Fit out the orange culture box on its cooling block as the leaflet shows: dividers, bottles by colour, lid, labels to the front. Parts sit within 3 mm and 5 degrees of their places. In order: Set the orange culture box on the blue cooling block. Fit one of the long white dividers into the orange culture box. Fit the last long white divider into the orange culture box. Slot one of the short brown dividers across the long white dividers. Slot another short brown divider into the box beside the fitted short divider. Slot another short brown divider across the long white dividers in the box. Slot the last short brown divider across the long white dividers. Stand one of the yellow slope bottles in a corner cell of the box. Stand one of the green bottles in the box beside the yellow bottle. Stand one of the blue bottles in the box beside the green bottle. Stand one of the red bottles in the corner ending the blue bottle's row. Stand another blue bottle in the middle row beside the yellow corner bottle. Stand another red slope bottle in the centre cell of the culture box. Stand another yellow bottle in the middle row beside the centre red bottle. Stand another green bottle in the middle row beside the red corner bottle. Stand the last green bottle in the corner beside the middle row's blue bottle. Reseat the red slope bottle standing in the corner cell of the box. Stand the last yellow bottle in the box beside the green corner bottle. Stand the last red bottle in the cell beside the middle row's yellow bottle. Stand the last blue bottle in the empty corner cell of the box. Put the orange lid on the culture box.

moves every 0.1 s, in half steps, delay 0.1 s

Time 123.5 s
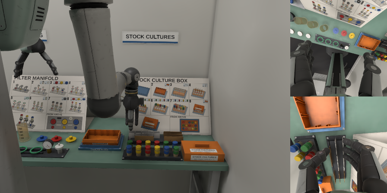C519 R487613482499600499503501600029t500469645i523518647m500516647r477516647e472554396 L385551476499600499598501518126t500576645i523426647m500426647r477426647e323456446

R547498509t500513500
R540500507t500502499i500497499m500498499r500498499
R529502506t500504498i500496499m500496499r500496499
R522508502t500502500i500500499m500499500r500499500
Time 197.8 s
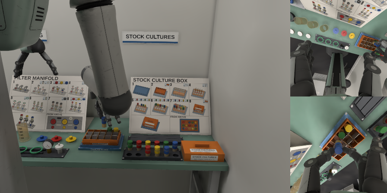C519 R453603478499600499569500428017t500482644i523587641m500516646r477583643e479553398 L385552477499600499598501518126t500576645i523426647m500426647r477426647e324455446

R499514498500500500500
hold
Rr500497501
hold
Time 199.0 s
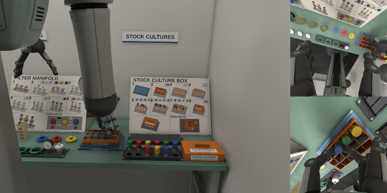C519 R452616479500600498569498428018t500481645i523590640m500517647r477583643e469554397 L385551476499600499598501518126t500576645i523426647m500426647r477426647e323456446

Ri500504497r500505497
Ri500504497r500504497
R501500498r500503498
Rt500502499i500503498m500497499r500502499
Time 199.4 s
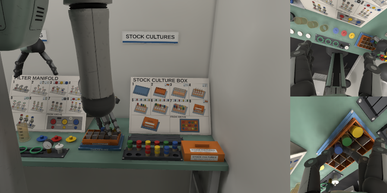C519 R452617479500600498569498428018t500481645i523593637m500517646r477589639e468554397 L385551476499600500598501518126t500576645i523426647m500426647r477426647e323455446

R501500498500498500500t500501500i500499500m500499500r500500501
R501500498500496500500t500499500i500498502m500501500r500498502
hold
Rt500499500i500497502m500501500r500498501
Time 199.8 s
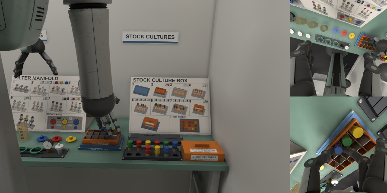C519 R452617479500600498571498429019t500481645i523593637m500518646r477590639e468554397 L385551476499600499598501518126t500576645i523426647m500426647r477426647e323456446

Rt500498500i500498501m500501500
R501496498t500498500i500499501m500503500
R501486498t500497500i500502499
R503474497t500498500i500503498r500502498
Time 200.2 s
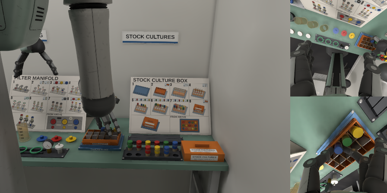C519 R452617479501600498571498429023t500479645i523591638m500519646r477588640e468554397 L385551476499600499598501518126t500576645i523426647m500426647r477426647e323456446

R511468491t500499500i500506496r500508494
R524468482i500506496r500511492
R545480467i500505496r500510493
R566492452i500506495r500507494
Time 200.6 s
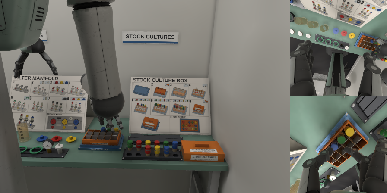C519 R456611477501600498571499429026t500477645i523597634m500521646r477596634e474554396 L385551476499600499598501518126t500576645i523426647m500426647r477426647e323455446

R579498443r500505496
R582498440502502501500
R583500441i500503497
R586500439502502501500
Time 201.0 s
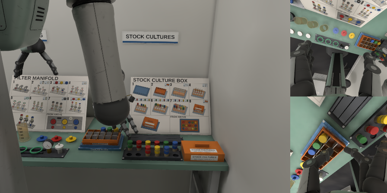C519 R473611465500600499570500429026t500477645i523601631m500521646r477603629e479554383 L385551476499600499598501518126t500576645i523426647m500426647r477426647e323455446

R584498439
R583498441i500503497
R583500443500502500500
R579500443
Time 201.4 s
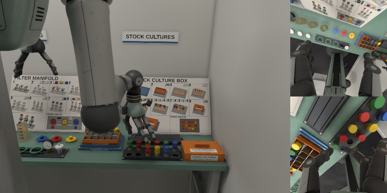C519 R492611452499600500569501428026t500477645i523600632m500521646r477603629e475553371 L385551476499600499598501518126t500576645i523426647m500426647r477426647e323456446

R563506455
R547512468501500498500
R524524482
R509534492
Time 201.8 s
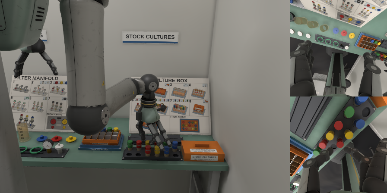C519 R505613444499600500569501428026t500477645i523600632m500521646r477603629e467553368 L385551476499600499598501518126t500576645i523426647m500426647r477426647e324456446

R501534496
R499528498
R499516498
hold
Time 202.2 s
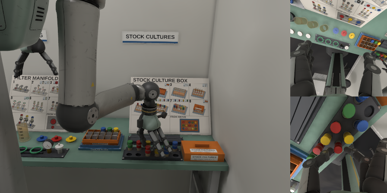C519 R505620443499600500569501428026t500477645i523600632m500521646r477603629e460554372 L385552476499600499598501518126t500576645i523426647m500426647r477426647e324456446

hold
hold
R499498498500502500500t500504500i500503497m500498501
Rt500506500m500496501
